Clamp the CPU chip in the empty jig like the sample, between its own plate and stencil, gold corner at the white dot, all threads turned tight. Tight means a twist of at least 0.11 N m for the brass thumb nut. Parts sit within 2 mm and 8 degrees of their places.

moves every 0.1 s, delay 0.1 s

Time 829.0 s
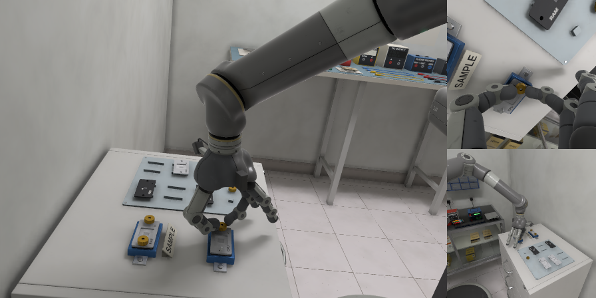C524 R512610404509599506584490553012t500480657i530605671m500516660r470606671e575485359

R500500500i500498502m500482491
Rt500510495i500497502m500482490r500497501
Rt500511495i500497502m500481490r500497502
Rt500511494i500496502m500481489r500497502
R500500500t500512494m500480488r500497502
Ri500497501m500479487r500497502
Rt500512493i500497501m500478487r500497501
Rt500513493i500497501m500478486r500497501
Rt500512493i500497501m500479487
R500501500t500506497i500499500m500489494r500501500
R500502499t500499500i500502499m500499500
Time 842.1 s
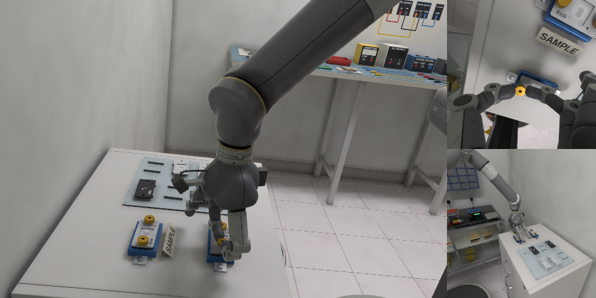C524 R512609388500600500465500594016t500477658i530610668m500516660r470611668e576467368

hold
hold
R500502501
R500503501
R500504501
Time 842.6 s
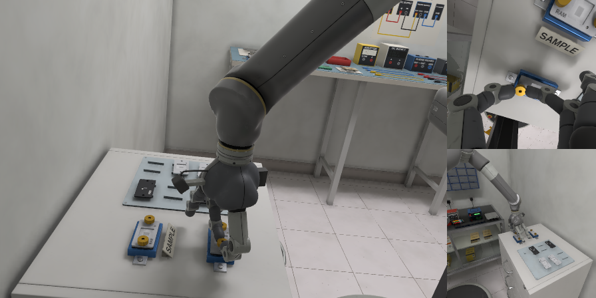C524 R512609388500600500466500594016t500477658i530610668m500516660r470611668e576467369

R500504500
R500504500
R500503500
hold
hold
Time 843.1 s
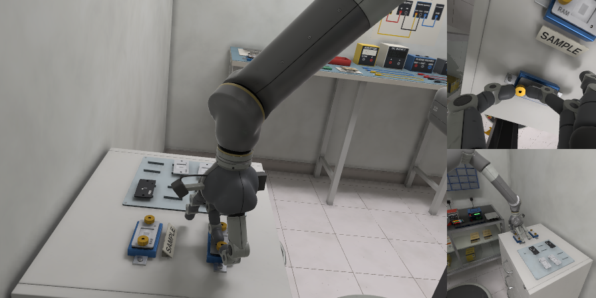C524 R512611388500600500466500594016t500477658i530610668m500516660r470611668e575468369

R500497500t500501500r500505497
R499494501500498500500m500499500r500502499e503498498
R495492506500490500500t500499500m500501500r500499500
R491493510500482500500t500498500m500503500r500498502
R488496514500478500500t500497499m500505500r500497502
R487500515500479500500t500499498m500505500r500501500
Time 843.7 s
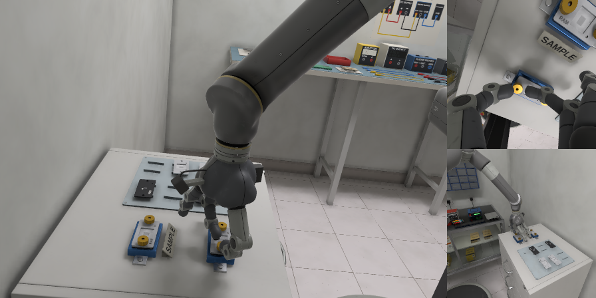C524 R510609389500600500452500588021t500472660i530610668m500517660r470611668e574467371

R490504513501487500500t500503496m500504500
R496507511t500508496
R505508512t500512495r500499501
R512506513t500515496r500499501
R510505503t500516496
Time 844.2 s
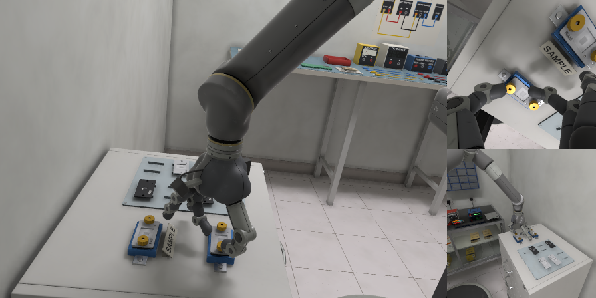C524 R509609392501600499436501576036t500463659i530610668m500522660r470612668e571465376

R500503489t500516496
R486501488t500514496
R477501498t500511496
R481501515
R493501528
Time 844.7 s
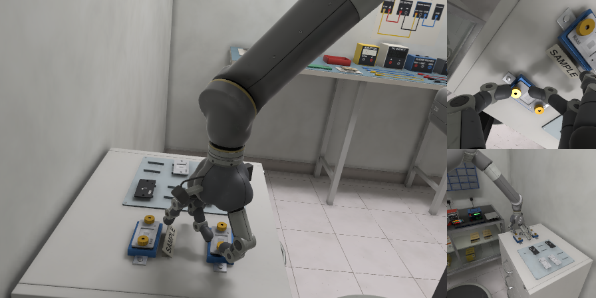C524 R506610388501600500435501576028t500471658i530610668m500522660r470611668e570469374

R513502525
R524503509
R515502488500499501500t500499502
R502501478t500496503
R488500481t500492505
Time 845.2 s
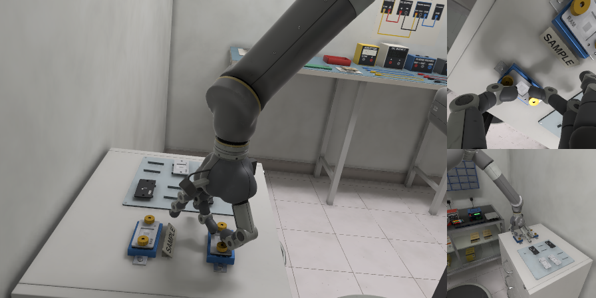C524 R511610394500600500435500576015t500484652i530610668m500522660r470611668e571465376

R478500485t500487507e497513493
R485502504t500486506
R497503519t500487506
R511504518t500489505
R521505506t500491505
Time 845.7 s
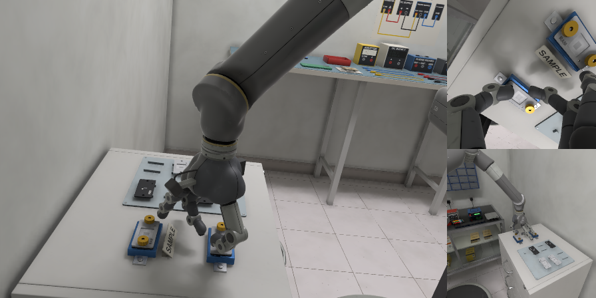C524 R505609393500600500435500576024t500474656i530610668m500522660r470611668e570468376

R516505489t500491505
R505505480
R490505485
R480505495t500493506
R484505510
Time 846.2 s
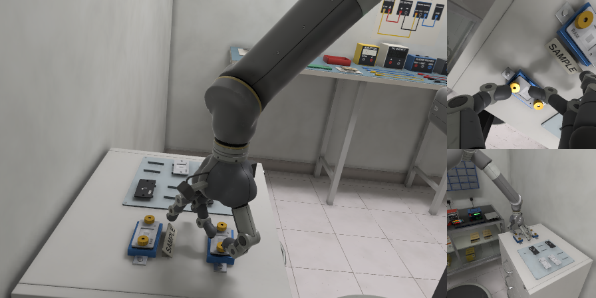C524 R509609390500600500435500576029t500470656i530610668m500522660r470611668e572466374

R496506520
R510507518t500499504
R521508509t500502503
R516508492t500501504
R505507481t500500504
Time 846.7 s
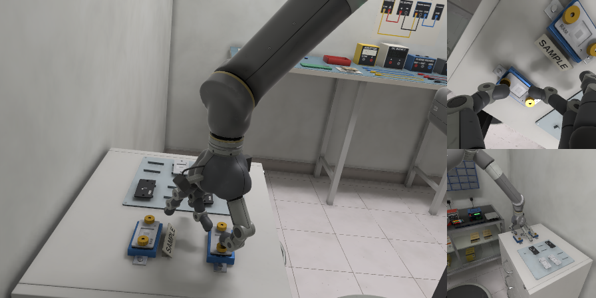C524 R510609394500600499435501576029t500470658i530610668m500522660r470611668e571465376

R490506484
R480506496e494517494
R484506511
R496507520
R509507517
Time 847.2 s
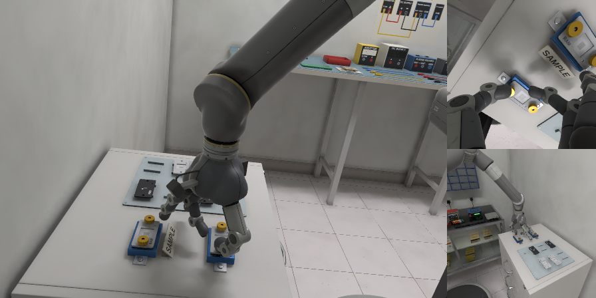C524 R506609392501600499435501576030t500469659i530610668m500522660r470611668e570467376

R519508507
R516507491t500499503
R506507482
R490507485
R481506496t500494504
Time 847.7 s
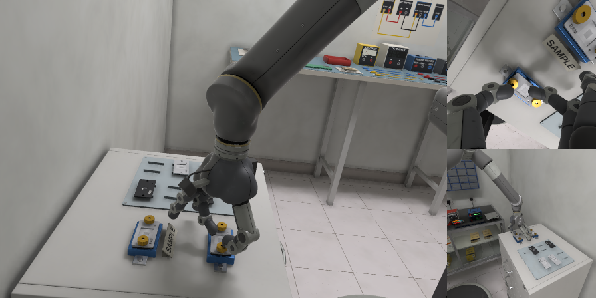C524 R510609390500600499435501576024t500474658i530610668m500522660r470611668e572466374

R484506511t500494504
R495506520
R509507517
R519507507
R516507491t500499503
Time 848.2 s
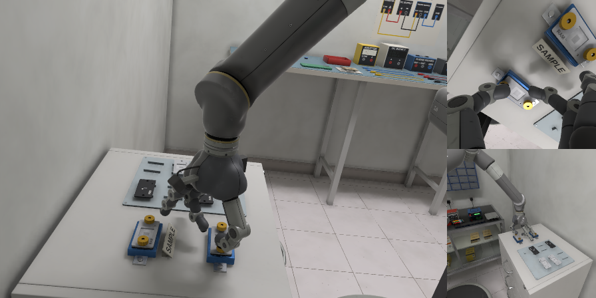C524 R508609395500600499435501576028t500470658i530610668m500522660r470611668e571465377

R505507481
R490506484t500496503e501513487
R480506496e495516493
R484506510t500495504
R495506520
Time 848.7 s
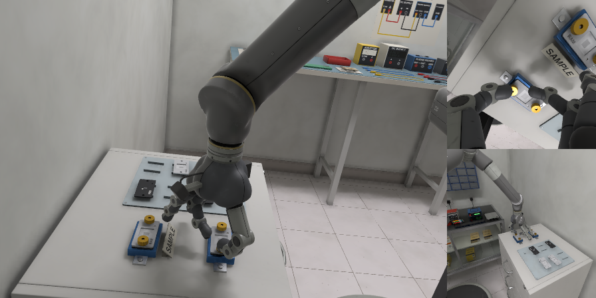C524 R507609390500600499435501576027t500472657i530610668m500522660r470611668e571468374

R509506518
R519507508t500500503
R513507494t500500503
R502506486
R497506488
